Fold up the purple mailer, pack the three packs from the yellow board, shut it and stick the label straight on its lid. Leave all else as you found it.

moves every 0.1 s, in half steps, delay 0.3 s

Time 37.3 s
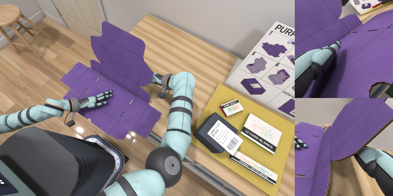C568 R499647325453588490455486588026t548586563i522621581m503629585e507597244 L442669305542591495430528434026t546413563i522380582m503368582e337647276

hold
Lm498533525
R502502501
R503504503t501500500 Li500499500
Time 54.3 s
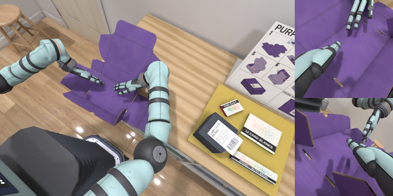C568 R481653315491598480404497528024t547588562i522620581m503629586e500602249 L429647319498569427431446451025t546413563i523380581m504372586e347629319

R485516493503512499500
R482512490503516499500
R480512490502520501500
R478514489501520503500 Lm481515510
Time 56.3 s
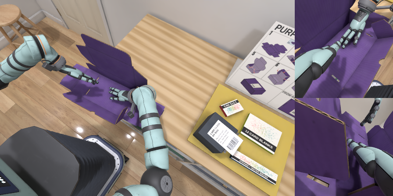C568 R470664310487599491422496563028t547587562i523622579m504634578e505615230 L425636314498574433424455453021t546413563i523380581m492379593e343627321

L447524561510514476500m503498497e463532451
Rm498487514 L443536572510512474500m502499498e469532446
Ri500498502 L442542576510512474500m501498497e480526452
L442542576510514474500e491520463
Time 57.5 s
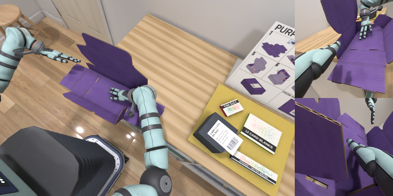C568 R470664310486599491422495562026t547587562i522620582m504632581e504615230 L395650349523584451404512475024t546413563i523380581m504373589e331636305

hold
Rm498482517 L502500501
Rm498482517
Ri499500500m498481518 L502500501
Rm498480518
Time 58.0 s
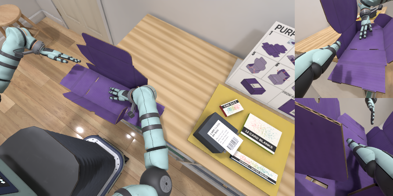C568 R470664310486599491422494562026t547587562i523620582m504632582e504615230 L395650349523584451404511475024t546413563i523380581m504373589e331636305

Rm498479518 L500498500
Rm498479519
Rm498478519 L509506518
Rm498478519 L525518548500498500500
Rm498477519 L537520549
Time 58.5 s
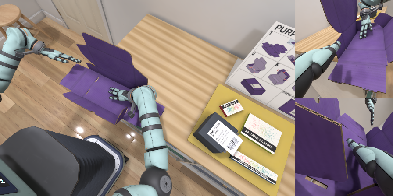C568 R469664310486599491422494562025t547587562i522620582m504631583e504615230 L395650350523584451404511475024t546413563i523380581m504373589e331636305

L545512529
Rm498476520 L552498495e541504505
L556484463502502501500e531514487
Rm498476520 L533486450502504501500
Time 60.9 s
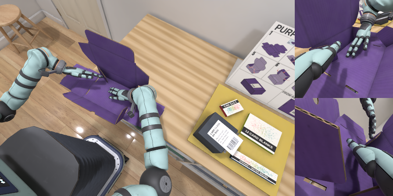C568 R469663310485599492422493562024t547587562i522620582m504629585e504615230 L428650325531575441412499453024t546413563i522380582m504373589e346644292

L455506496518524495500m499497493
L453506504518522495500e470496501
L446508510518520495500m499499495e469496499
L443506522516516497500m499500500e465492504
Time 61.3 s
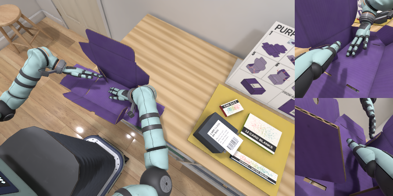C568 R469663310485599492422493562024t547587562i522620582m504629585e504615230 L425650325528577443409502458025t546413563i522380582m504371586e344644293

L442504532515512499500m500501503e465490512
L450502532520510498500m500501504e474492510
L464500526528510498500m500501504e485496501
L474496523534512498500m500502504e491498495
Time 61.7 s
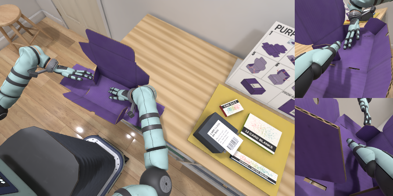C568 R469663310485599492422493562024t547587562i522620582m504629585e504615230 L413652328523584450404510473025t546413563i522380582m503370581e336643293

Rm499473521 L475496519534512498500m500501502e494500492
L469500513534510498500e489504482
Rm499472521 L459502504532508498500m500499499e481506467
Rm499473521 L440506485528506496500e470506444
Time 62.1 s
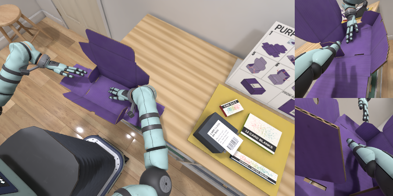C568 R469663310485599492422493562024t547587562i522620582m504629585e504615230 L404653335521592466403517484025t546413563i522380582m503371585e332642293

L419510466524502497500e457506417
L413514451518498497500e454500399
Rm498472521 L416516440513498498500e459494392
Rm498472520 L427516426509500499500e469486387
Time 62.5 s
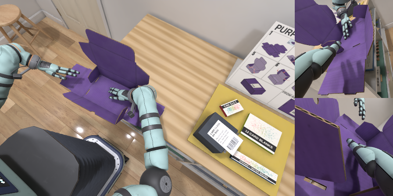C568 R469663311485599492422493562024t547587562i522620582m504629585e504615230 L394654336522597488402522495025t546413563i522380582m503371586e327643285

L441516414504500499500e460472389
R504518495490498493500 L468516416e466468403
R503520497493496496500 L498520428e479472426
R504522499494496498500 L537524451e491484462
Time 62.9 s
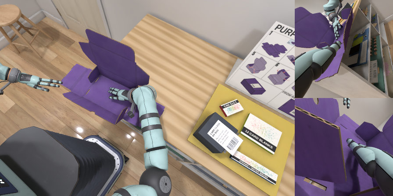C568 R469663310485599492422493563024t547587562i522620582m504629586e504615230 L375658323524597500403524497025t546413563i522380582m503371585e318642261

R506522500494496500500 L576528472e500500500
R506522500m499475518 L571520487e503508516
R506522500490496497500m500476517 L537508497e503506511
R505522497
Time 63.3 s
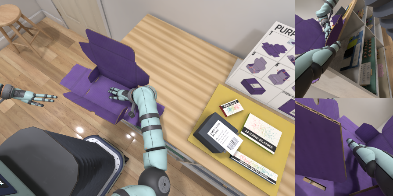C568 R469663311483598494422490561023t547587562i522620582m503627587e503616230 L374662308524597501403524497025t546413563i522380582m503371585e314636244

Rm499477516
Rm499478516
hold
Rm499479515
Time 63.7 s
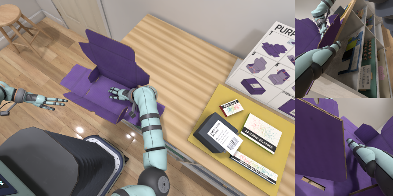C568 R469663311483598495421489560023t547587562i522620582m503626588e503616230 L383665306524597501403524497025t546413563i522380582m503371585e314637246

Rm500480515 L503500503
hold
Rm500481515 L503498503
Rm499481514
Rm499482514
Rm499483514 L505496506
L510486514500498500500
L517474524500500500500
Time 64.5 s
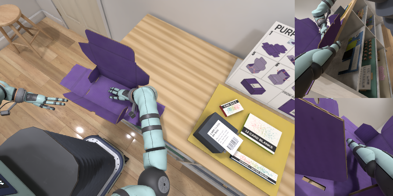C568 R469663311483598495421489561023t547587562i522620582m504627588e503616230 L383665306524597501403524497025t546413563i522380582m503371585e314637247

Rm500483514 L527464542500510500500
Rm500484514 L533460555497520501500e494510618
L543460549496524501500e505506623
Rm500484513 L548466534494522500500m500499499e513500611
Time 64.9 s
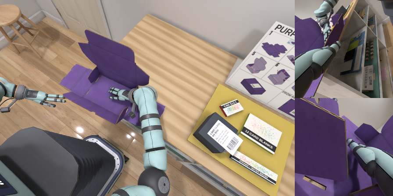C568 R469664311483598495421490561024t547587562i522620582m503628587e503616230 L386661310525597501403525498025t546413563i522380582m503371585e314638251

L543474511482514503500e513496586
L535480494473506506500m499498497e511492564
Rm500485513 L530484484470500509500m499498497e509490551
L526486479468498509500m500497496e508492542
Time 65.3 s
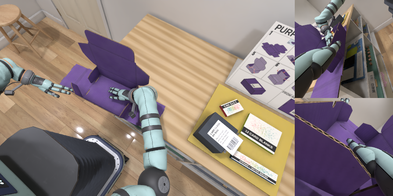C568 R469664311483598495421490561024t547587562i522620582m504628587e503616230 L395654318523597492404524513024t546413563i522380582m504373588e314640277

L522488476468498509500m501496495e507492536
L521490473467498511500e509492532
Rm500485513 L519492473469500513500m501496495e509492530
L519494474470502514500m501497497
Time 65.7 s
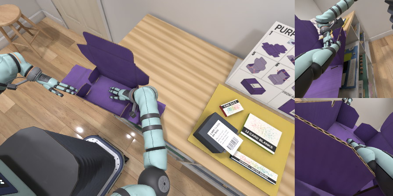C568 R470664311483598495421489561024t547587562i522620582m504628586e503616230 L400651314516594469402520508023t546413563i522380582m502374588e316638289

L517496480472506516500m502497497
L515498486475512519500
L514498490479516521500m502500501
L513500492481516521500
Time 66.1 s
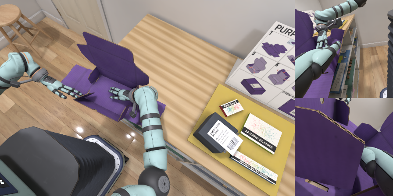C568 R470664311483598495421489561024t547587562i522620582m504628586e503616230 L404649307507585448401511504026t546413563i522380582m503369582e319636296

L511506493482516524500
L508508494485514520500i499499499m500502503
L501502503499500502500m499503503e505504497
Rm500486513 L495496509513488485500m499503504
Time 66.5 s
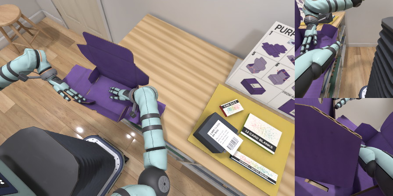C568 R470664311483598495421489561024t547587562i522620582m504628586e503616230 L406649304487575435401496515027t546413563i524380582m505367581e323631309

L491492510519482479500m499502503
L489492509520482477500m499504504
L488496513522486478500
L488500517525488481500
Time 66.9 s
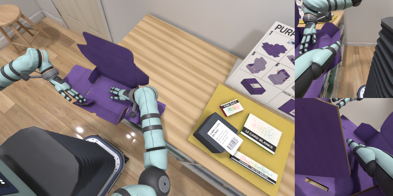C568 R470664311483598495421489561024t547587562i522620582m504629586e503616230 L406649305490576436401498513026t546413563i523379581m504369584e325631309

L486504523528494484500e491516457
L485504529531500487500e494512467
L482506530531502489500m500498499e493508468
L477508526533502489500m500498498e492508466
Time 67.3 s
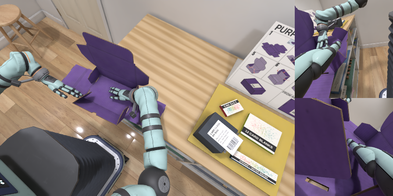C568 R470664311483598495421489561024t547587562i522620582m503629585e503616230 L404649309510587451401513504024t546413563i522379581m503373587e319635298

L471510524535502490500e488508458
Rm500485513 L467512519533500489500m500499498e487510448
L465520497526492491500m500499498e489514415
L469528473519482492500
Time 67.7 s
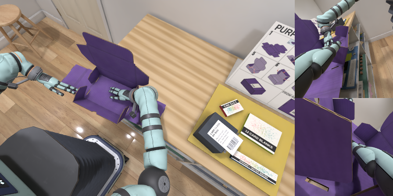C568 R470664311483598495421489561024t547587562i522620582m504629585e503616230 L400651316518595474403521509025t546413563i522379581m503371586e317637290

Rm500485513 L473528458515480492500
L483526448511480493500
L502520442506482494500
L526516439501486496500e510486415
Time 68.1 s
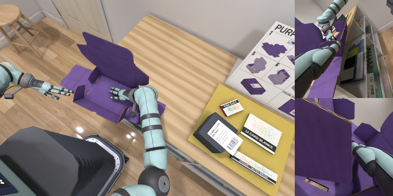C568 R470664311483598495421489561024t547587562i522620582m504629586e503616230 L393656314527596494404527505024t546413563i522379581m503373589e315640271

L552516449501490498500e499490464
L563514468500494500500e502500501
L544498493e506508521
Rm501485514 L522482516498500499500e507512532
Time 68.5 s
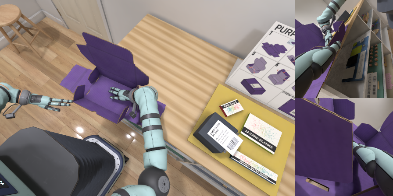C568 R470664311482598495421489561024t547587562i522620582m503629585e503616230 L395661302531595502405531494024t546413563i522379581m503373589e317638246

L515480526e509514537
L514482530m500498497e511514539
Rm501485514 L516484530m499497496
R499518496490498497500 L514488528
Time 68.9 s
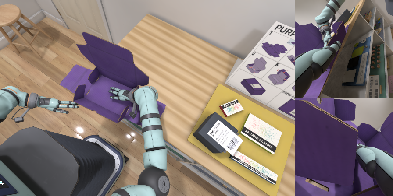C568 R470664311483598495421489561024t547587562i522620582m503629585e503616230 L403660301531595502405531492024t546413563i522379581m504374589e319640249

R497520495495502496500 L509494518m498496494
R496520492500506494500m501485514 Lm498495493
R494520492501506492500
R492518491501506492500m500484515 Lm497495493
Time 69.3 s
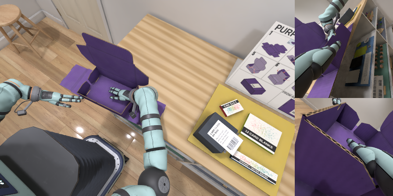C568 R470664311483598495422489562025t547587562i522620582m504630585e503616230 L406658307531595502405531493024t546413563i522379581m505375590e321642258

R492518491501508492500m500483515 Lm497496493
R492518491499508489500 L492500499500498500500m497496492
R494518492499504491500 L467504492m497496492
Rm498483515 L441508488500498500500m497498493
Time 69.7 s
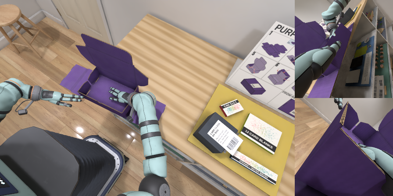C568 R469665311484599503426486566025t547587562i522620582m505630585e503619225 L407658307531595502405531493024t546413563i522379581m505373588e321642258

L424510501500496500500m500500501e445468468
L416512521500496500500m501502504e445468482
R497518495m498483515 L413514531500496500500m502502504e446466491
L414518532500494500500e455468490
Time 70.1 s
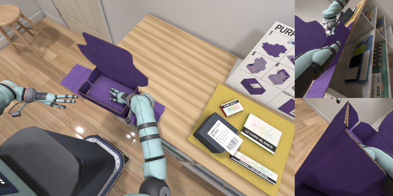C568 R468665310485599505427486567024t547587562i522620582m505629585e503620223 L398659306531595502405531491026t546413563i522379581m502370581e315639254

Rm498483515 L421530530500490500500m501500501e472476483
L435542527499484502500m500500501e491488476
L454554519499478502500e518500464
L476556509500476500500
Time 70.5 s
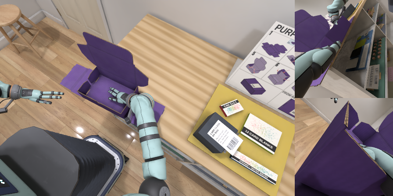C568 R468665310485599505427485567024t547587562i522620582m504629585e503620223 L379663312531595504406531487025t546413563i522379581m504371585e304632251

L491536501
Rm498482515 L498510499501496503500
hold
hold
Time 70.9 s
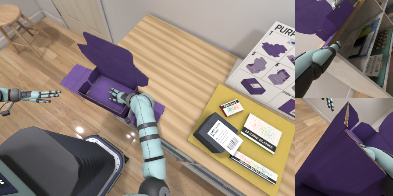C568 R468665310485599505427485567024t547587562i522620582m504629585e503619223 L370675316531595508409532473025t546413563i522379581m504371586e306631244

Rm498482515
Rm498482516
L500496500
hold
L501496498
hold
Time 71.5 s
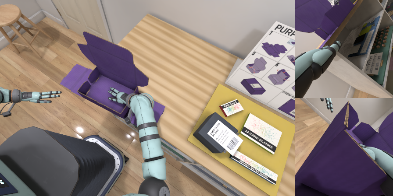C568 R468665310485599506427485567024t547587562i522620582m504629585e503620223 L370675316530595508409531473025t546413563i522379581m504371586e307631243

L500498500
hold
R501518496492500491500 L514496517
R503514497491498489500 L535492541500498500500
R504512499491496489500m498482516 L538478546500500500500
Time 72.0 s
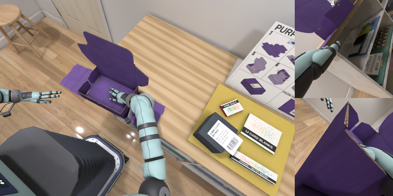C568 R468665310485599506427485567024t547587562i522620582m504629586e503620223 L370675316530595508409531473025t546413563i522379581m504371586e307631243

L524454537500508500500e495510555
L515436526500514500500
Rm499482516 L513424519500518500500
L519422514500524500500
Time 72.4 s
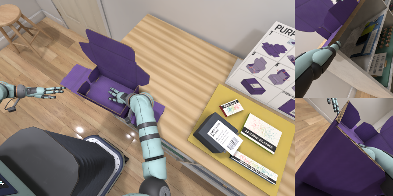C568 R468665310487599505426487566025t547587562i522620582m503630585e504619224 L375673322530595508409531473025t546413563i522379581m504371586e308635251

L527424513501526498500m500499498
L541430511499528497500e492486592
L552438508498528499500i499500500m500498497e509490597
L563446507500526500500i498500500m500497497
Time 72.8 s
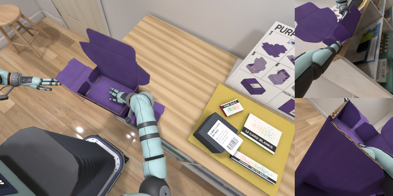C568 R469665310488599505425488565025t547587562i522620582m503630585e504619224 L379657327530595504406530486025t546413563i523379581m504372587e301632266

Rm500481516 L572456504501526498500i497500500m500496496
Rm502481516 L577468501498524499500
L582478499499522502500i496500500
Rm503480516 L579488496502520507500i499500500e567500572
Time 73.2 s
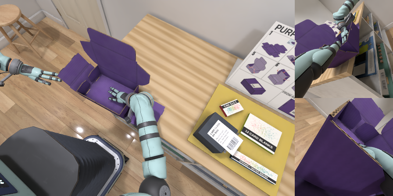C568 R468665311488599505426488566025t547587562i522620582m501630585e504619224 L390644328530595498405530506024t546413563i526379581m504374588e302629288

Rm503480517 L575496496504516514500e571498567
L562506497505510523500i501500500m499499499
Rm503480517 L547514496508506528500
Rm504479517 L532520498509504532500m499500500
